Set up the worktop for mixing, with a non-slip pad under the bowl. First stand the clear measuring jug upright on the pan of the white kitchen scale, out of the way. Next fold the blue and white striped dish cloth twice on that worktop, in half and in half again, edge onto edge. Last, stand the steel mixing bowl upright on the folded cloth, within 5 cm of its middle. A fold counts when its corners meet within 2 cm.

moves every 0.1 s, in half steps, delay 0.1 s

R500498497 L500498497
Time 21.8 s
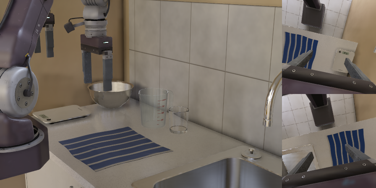C515 R464574551500600500443500582110e441492493 L407563627500600500443500582110e385490567

L515502495500504494500
L541508493499510486493
L573518489497518476500
L605524485495526466495
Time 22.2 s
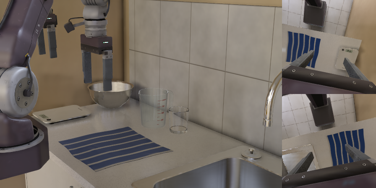C515 R464574551500600500443500582110e441492493 L413564626507600499447504585103e385490567

L622526484497530461500
L629524485498530456494
L631518483501528453500
L632512484502526452493
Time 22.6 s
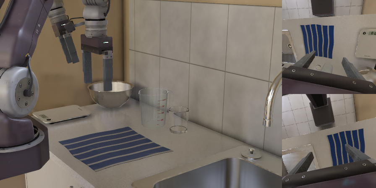C515 R464574551500600500443500582110e441492493 L439570623533594492469519593092e389494571

L632508487506522450500
L634506491509518450492
L633506498512512449500
L634506507515506449490
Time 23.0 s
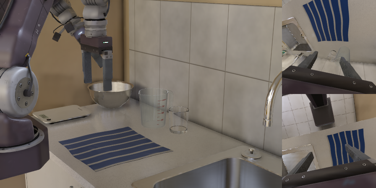C515 R464574551500600500443500582110e441492493 L467572622561578488491521597077e395499575

L630512517519498450500
L623522529522490453488
L605546540524480463500
L583570548525470474495
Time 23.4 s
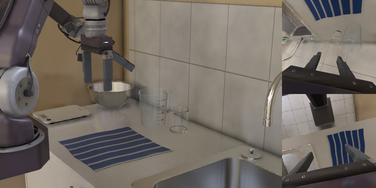C515 R464574551500600500443500582110e441492493 L493577626583555499495510599055e403508580

L554578544522468487500
L528572535517472496500
L511546520510482501500
L502520507
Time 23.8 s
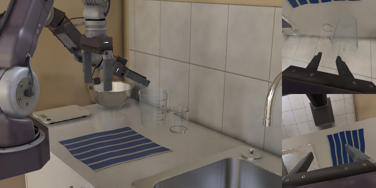C515 R464574551500600500443500582110e441492493 L504592635585547522476499597050e413519582

hold
hold
hold
hold
hold
